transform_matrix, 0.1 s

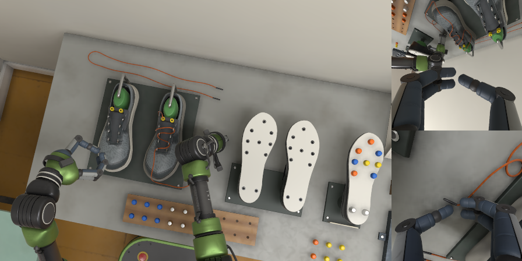R 629 -58 2, 1 9 -100, -57 82 7, 10, tips 0 -14 129, 12 13 131, -12 13 131. L 532 211 307, 49 -59 -64, 76 65 -3, 4, tips 0 11 129, 12 -10 131, -12 -9 131. Base. Camera 489 -66 1452, 13 4 -99, 19 -98 -1
right matrix: -0.824 -0.567 0.007 0.629 -0.565 0.821 0.087 -0.058 -0.055 0.068 -0.996 0.002; gripper: 0.010; thumb: 0.000 -0.014 0.129; index: 0.012 0.013 0.131; middle: -0.012 0.013 0.131
left matrix: -0.432 0.757 0.491 0.532 0.470 0.653 -0.594 0.211 -0.770 -0.026 -0.638 0.307; gripper: 0.004; thumb: 0.000 0.011 0.129; index: 0.012 -0.010 0.131; middle: -0.012 -0.009 0.131
base: 0.000 0.000 0.000

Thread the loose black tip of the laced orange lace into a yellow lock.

right matrix: -0.824 -0.567 0.006 0.627 -0.564 0.821 0.087 -0.058 -0.054 0.069 -0.996 0.001; gripper: 0.011; thumb: 0.000 -0.015 0.130; index: 0.012 0.014 0.131; middle: -0.012 0.014 0.131
left matrix: -0.432 0.757 0.491 0.532 0.470 0.653 -0.594 0.211 -0.770 -0.026 -0.637 0.307; gripper: 0.003; thumb: 0.000 0.012 0.129
